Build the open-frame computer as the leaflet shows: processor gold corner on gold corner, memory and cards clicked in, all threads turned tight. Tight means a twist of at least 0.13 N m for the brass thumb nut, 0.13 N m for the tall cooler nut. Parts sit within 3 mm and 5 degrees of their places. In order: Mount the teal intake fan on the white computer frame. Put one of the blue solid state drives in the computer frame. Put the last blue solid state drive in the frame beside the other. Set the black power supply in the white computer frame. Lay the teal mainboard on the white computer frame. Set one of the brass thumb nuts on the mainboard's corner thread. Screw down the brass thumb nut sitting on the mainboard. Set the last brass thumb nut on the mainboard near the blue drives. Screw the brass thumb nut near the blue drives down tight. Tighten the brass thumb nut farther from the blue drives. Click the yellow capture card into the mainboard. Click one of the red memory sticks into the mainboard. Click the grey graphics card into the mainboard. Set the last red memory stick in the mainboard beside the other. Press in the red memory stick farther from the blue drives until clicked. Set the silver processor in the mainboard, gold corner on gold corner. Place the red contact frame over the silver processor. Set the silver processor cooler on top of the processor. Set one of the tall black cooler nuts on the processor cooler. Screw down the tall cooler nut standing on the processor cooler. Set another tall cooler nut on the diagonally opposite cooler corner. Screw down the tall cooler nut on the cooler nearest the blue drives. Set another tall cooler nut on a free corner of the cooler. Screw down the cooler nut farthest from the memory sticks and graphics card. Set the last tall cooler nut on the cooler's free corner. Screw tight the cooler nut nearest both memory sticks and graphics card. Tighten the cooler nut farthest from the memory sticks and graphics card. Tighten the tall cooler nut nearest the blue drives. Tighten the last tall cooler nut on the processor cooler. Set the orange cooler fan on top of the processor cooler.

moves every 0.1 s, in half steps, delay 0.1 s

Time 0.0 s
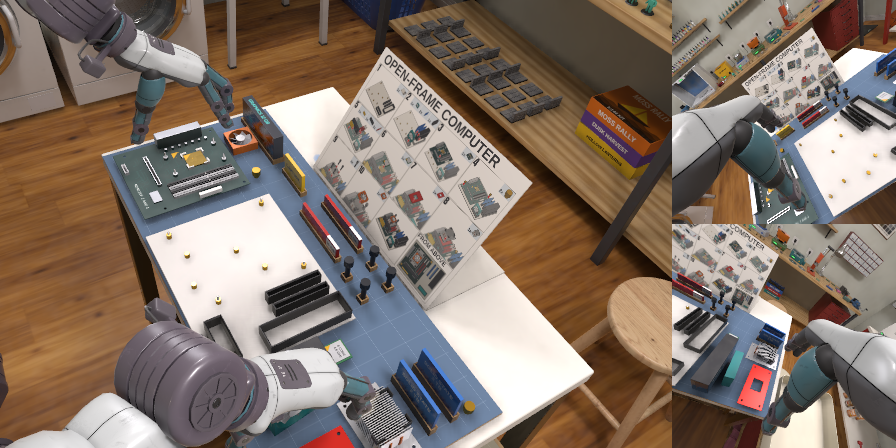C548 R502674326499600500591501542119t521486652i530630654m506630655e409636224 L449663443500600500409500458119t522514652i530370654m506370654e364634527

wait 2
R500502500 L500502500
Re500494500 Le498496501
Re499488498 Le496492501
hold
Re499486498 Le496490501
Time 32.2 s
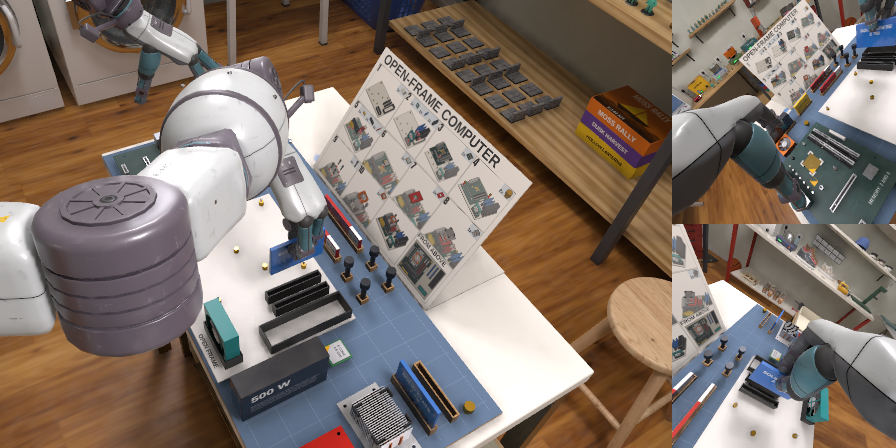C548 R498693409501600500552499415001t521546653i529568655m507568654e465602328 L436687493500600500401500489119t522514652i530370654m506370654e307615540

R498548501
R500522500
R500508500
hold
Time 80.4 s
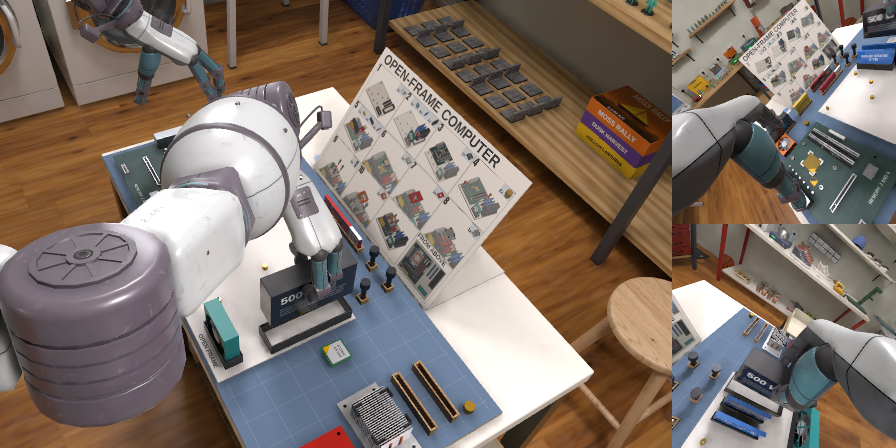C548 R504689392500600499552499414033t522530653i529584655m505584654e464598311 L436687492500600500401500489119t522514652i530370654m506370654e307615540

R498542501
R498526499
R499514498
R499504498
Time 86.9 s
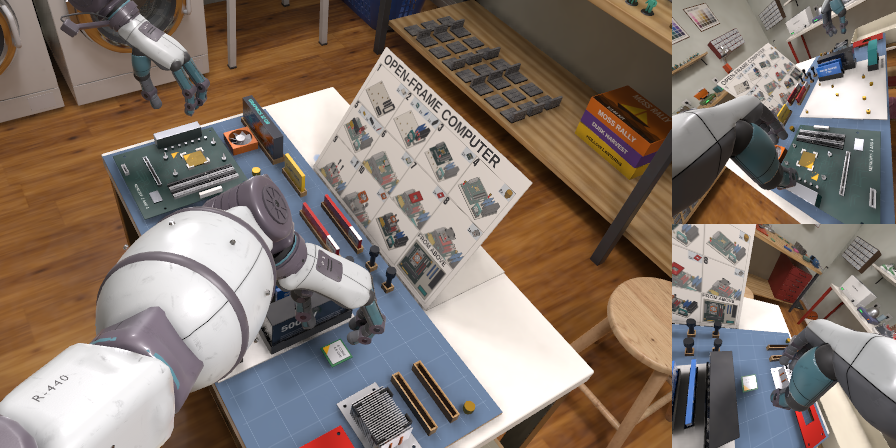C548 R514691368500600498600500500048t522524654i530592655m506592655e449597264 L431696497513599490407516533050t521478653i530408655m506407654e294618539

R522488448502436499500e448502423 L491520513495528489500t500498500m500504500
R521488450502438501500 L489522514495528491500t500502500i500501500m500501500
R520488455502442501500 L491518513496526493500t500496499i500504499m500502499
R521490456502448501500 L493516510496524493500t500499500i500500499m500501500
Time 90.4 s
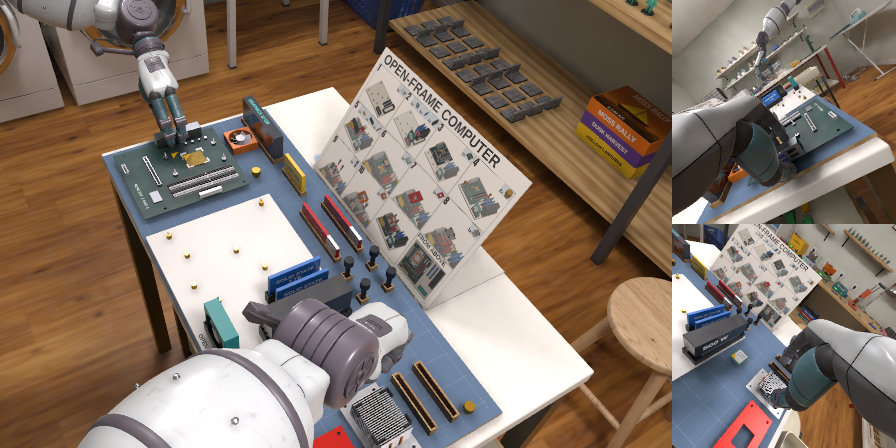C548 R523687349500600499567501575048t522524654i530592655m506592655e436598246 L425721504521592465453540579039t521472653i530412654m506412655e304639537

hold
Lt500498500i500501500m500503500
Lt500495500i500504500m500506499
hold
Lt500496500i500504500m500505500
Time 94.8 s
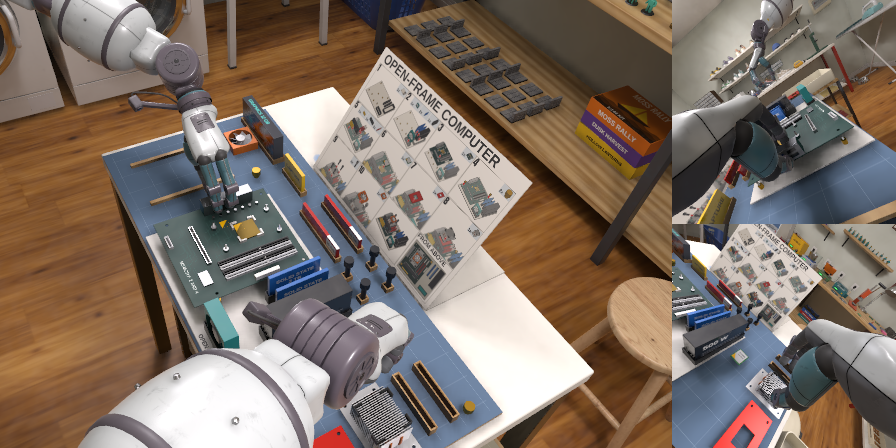C548 R523687349500600499567501575048t522524654i530592655m506592655e436598246 L458715451521592465454540579018t522460653i530422655m506421655e338642530

Le498506501
hold
L498496501t504466486i499525489m501515493
hold
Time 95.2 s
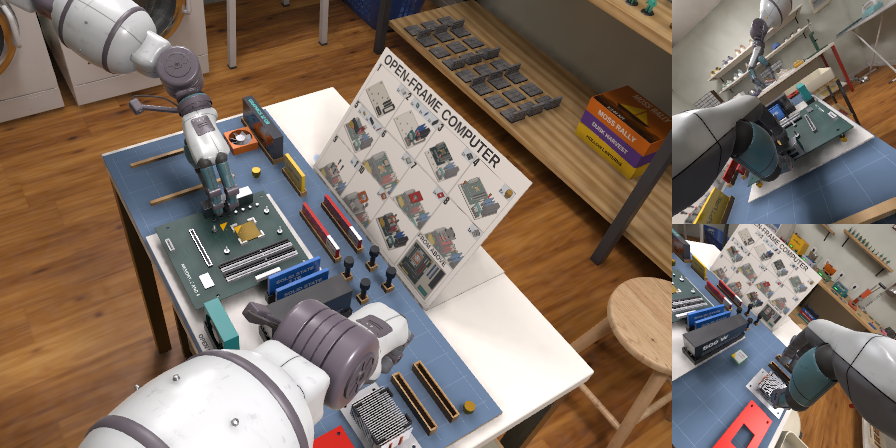C548 R523687349500600499567501575048t522524654i530592655m506592655e436598246 L458715451521592465454540579018t522460653i530422655m506421655e338643530

hold
hold
L498498501495500497500
L498500501490500493500
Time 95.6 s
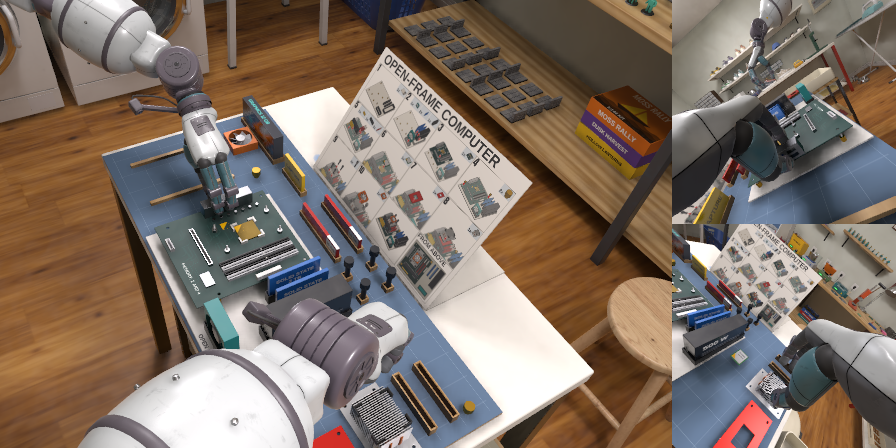C548 R523687349500600499567501575048t522524654i530592655m506592655e436598246 L458715451521591465454540579018t522460653i529422654m506422655e338643530

L496504501490500493500
L496506501
L500506500
L499508498
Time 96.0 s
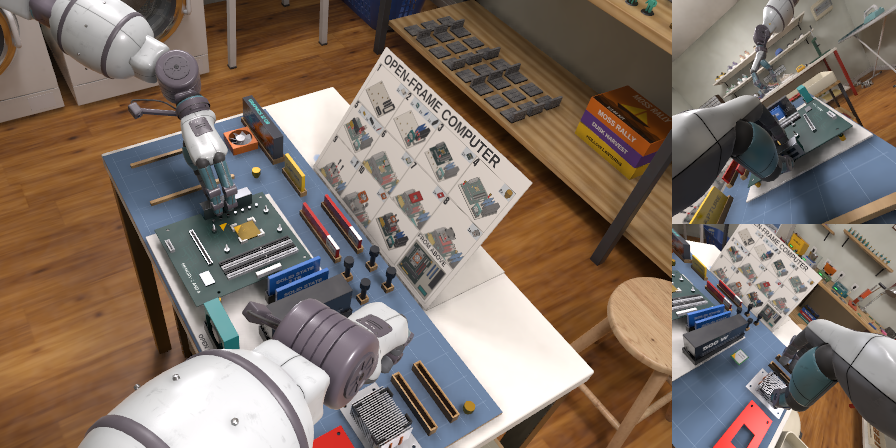C548 R523687349500600499567501575048t522524654i530592655m506592655e436598246 L457717451524589462455545577018t522460653i529422654m506422655e336647529

L499508498500500500500
L501510498502500501500
L502506499502500501500
hold
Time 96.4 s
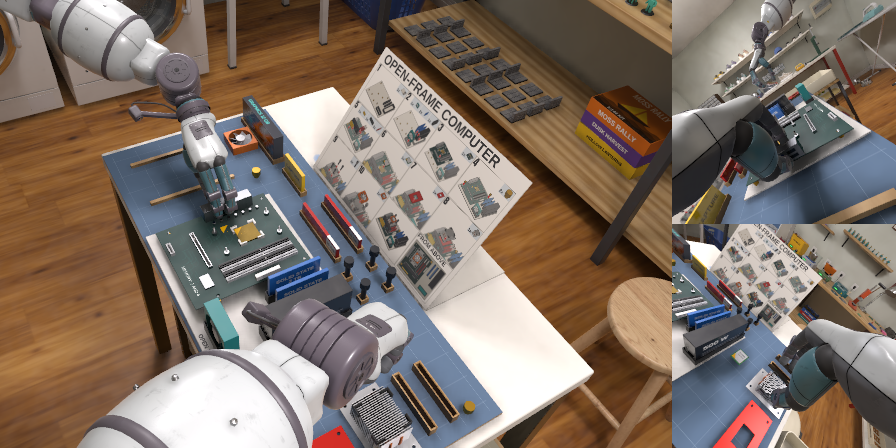C548 R523687349500600499567501575048t522524654i530592655m506592655e436598246 L458719451523590463455543578018t521460653i528422654m506422654e337647529

hold
hold
L499500498500500500500t502482494i501513496m500507497
Lt501500500i500501500m500501500
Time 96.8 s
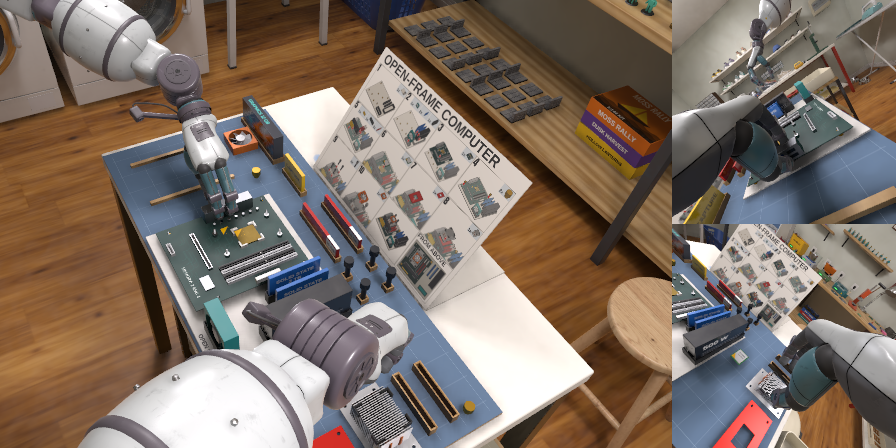C548 R523687349500600499567501575048t522524654i530592655m506592655e436598246 L458719451522591464454542578018t521460653i528422654m506422655e337647529

L500500500500500500500t500501500i500499500m500499500
hold
Lt500500499i500500499m500499500
Lt500501500i500500499
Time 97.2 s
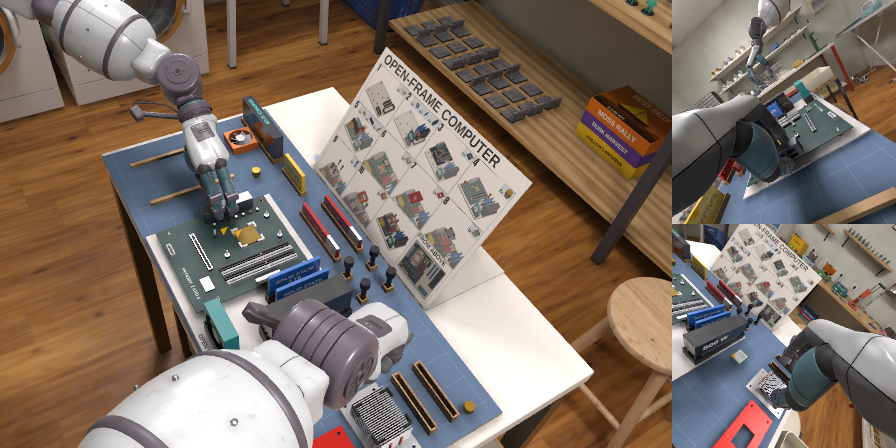C548 R523687349500600499567501575048t522524654i530592655m506592655e436598246 L458719451522591465454541579023t521463653i529420655m506419655e338646529

Lt500505500i499496500m500496499
Lt500510500i500491500m500491499
Lt500509500i501491500m500493499
Lt500505500i501496500m500497500
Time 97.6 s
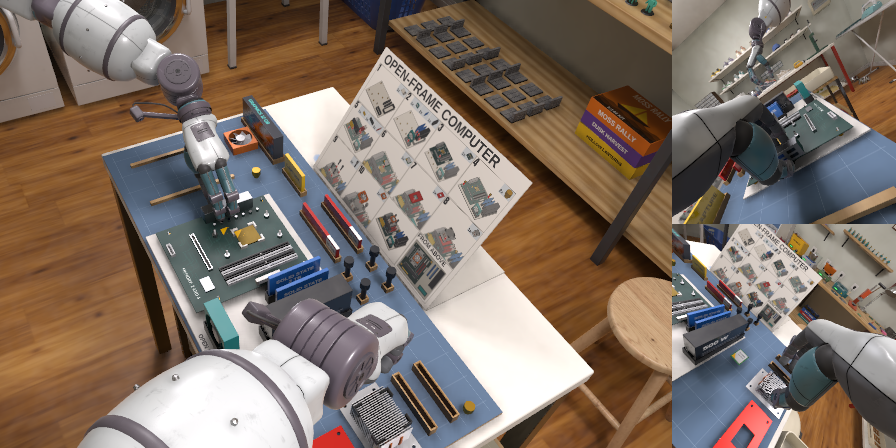C548 R523687349500600499567501575048t522524654i530592655m506592655e436598246 L458719451522591465454542579038t521471653i529412654m506412654e337646529

Li501501500
Lt500499500
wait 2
L499490498
L499476498
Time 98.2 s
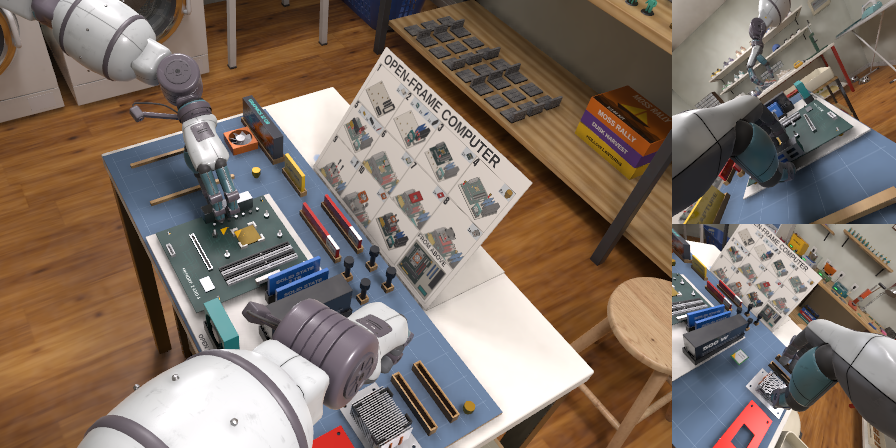C548 R523687349500600499567501575048t522524654i530592655m506592655e436598246 L458718451522591464454542578038t521471653i530413654m506413654e337646529

L500456500
L500444500e496468509
L501450502e496470509
L498466501e497480505
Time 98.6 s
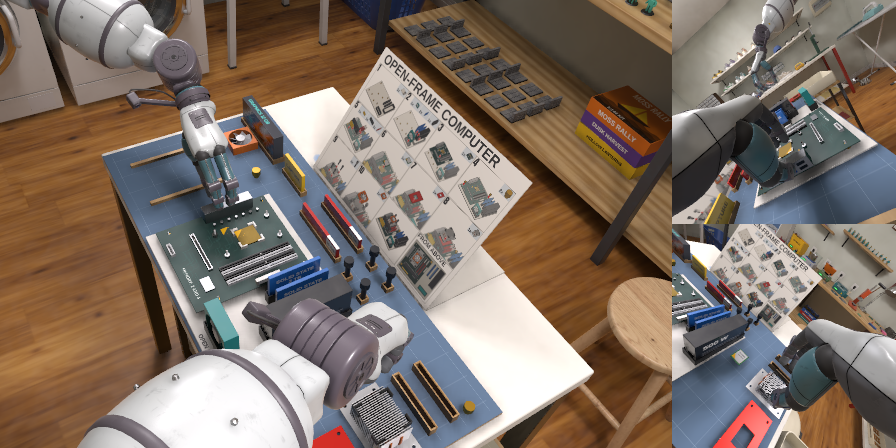C548 R523686349500600499567501575048t522524654i530592655m506592655e436598246 L458709451522591465454542579038t521471653i530413654m506413654e337642530

L498488501e499492502
hold
L500502500
hold
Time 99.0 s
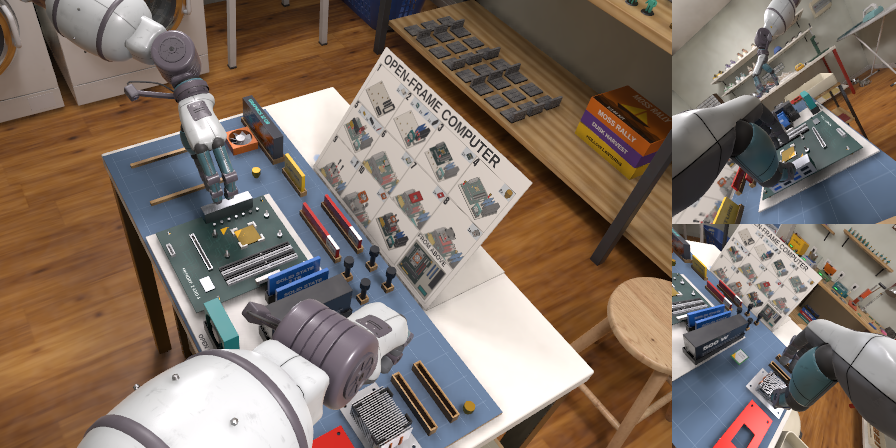C548 R523687349500600499567501575048t522524654i530592655m506592655e436598246 L457707451522591465454542579038t521471653i530413654m506413654e336639531

hold
hold
Lt500501501i500498501m500501500
Lt500510503i498488503m500510495
Lt500525502i496473502m501523475
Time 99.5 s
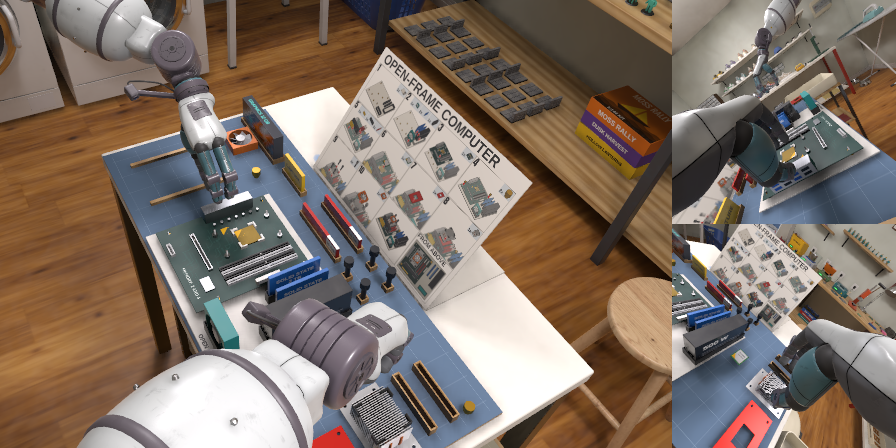C548 R523687349500600499567501575048t522524654i530592655m506592655e436598246 L457707451522591465454542579041t521474654i529409656m506415653e336639531

Lt501532500i493465498m502531452
Lt501532497i494473497m502521450
Li496484496m501507470
Lm501502489
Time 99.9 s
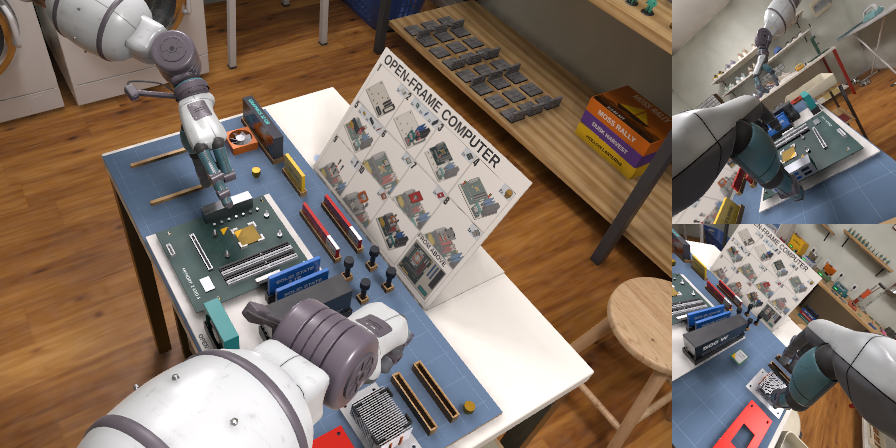C548 R523687349500600499567501575048t522524654i530592655m506592655e436598246 L457707451522591465454542579078t522508653i523374654m508445602e336639531

Lm500501494
hold
Lt499495501i499502500m500500496
L501500502t499491501i499505500
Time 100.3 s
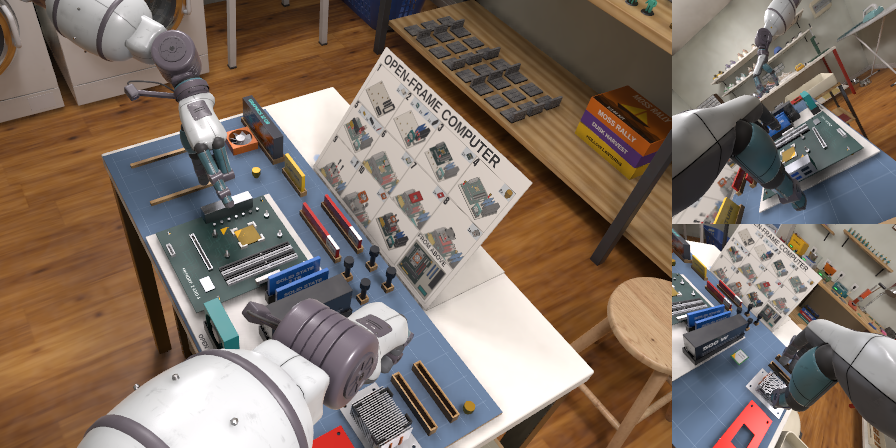C548 R523687349500600499567501575048t522524654i530592655m506592655e436598246 L457707451522591465454542579081t522512652i522376654m508446593e336639531

L503500503t500489501i500507500
L504500507502502501500t500489500i500506499
L505500509t500489500i500506499
L508500512505504503500t500489500i500507499
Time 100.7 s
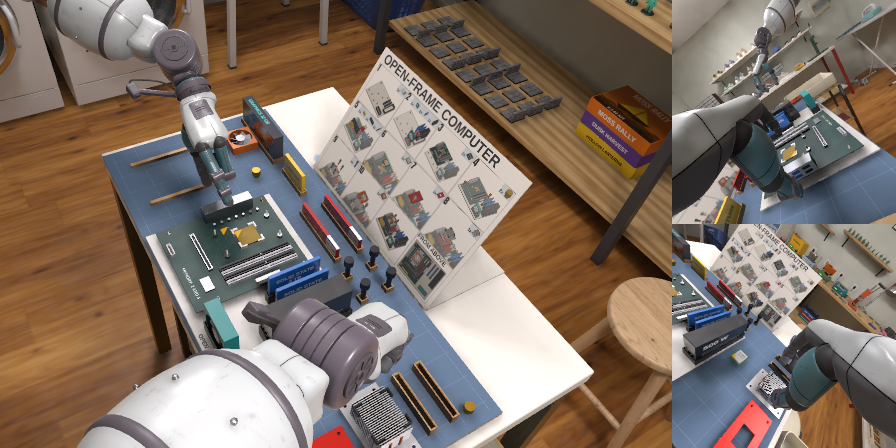C548 R523687349500600499567501575048t522524654i530592655m506592655e436598246 L458707452521591465455541579061t521498653i521386655m508446593e337639531

L509502516507504502500t500489500i500508500
L512500521507504504500t500489500i500510500
L513502523507504504500t500490500i500511500
L516500527509506504500t500490500i500511500
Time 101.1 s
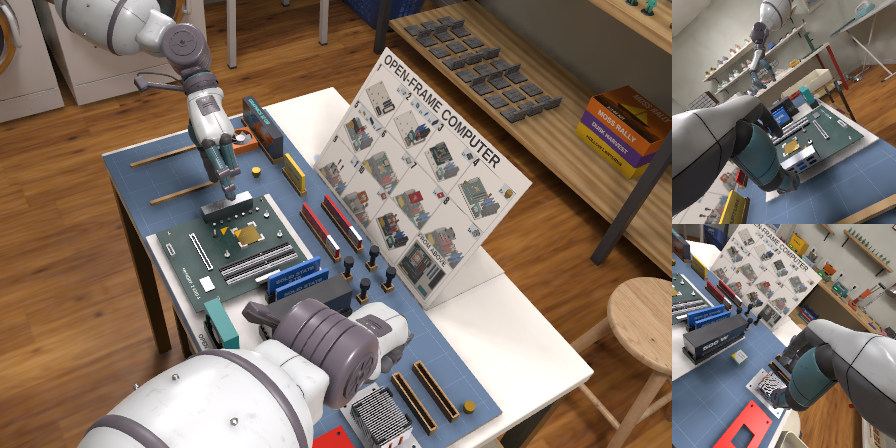C548 R523687349500600499567501575048t522524654i530592655m506592655e436598246 L460707457518593469456536583042t521485653i521398655m508446593e340637530

L517502528512508505500t500491500i500511500
L520500532514508506500t500491500i501511500e533474492
L521502536514508506500t500491500i501511500e535472492
L524500541514508506500t500491500i501506500
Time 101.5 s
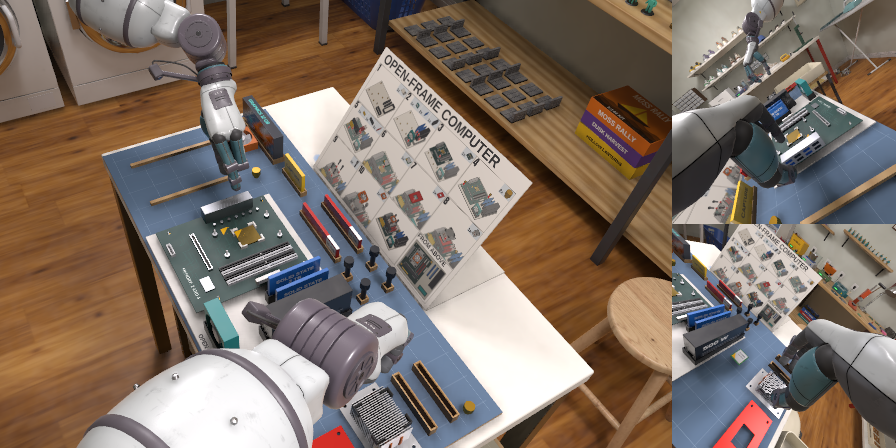C548 R523687349500600499567501575048t522524654i530592655m506592655e436598246 L464708464513596477460527588025t521474653i522411655m508446593e347633529

L523502543517510508500t500497500i501505500
L524502541517510508500t500497500i500503500
L524502539516508506500t500498499i500504499
L521504536514508506500t501490498i501510498m500500497
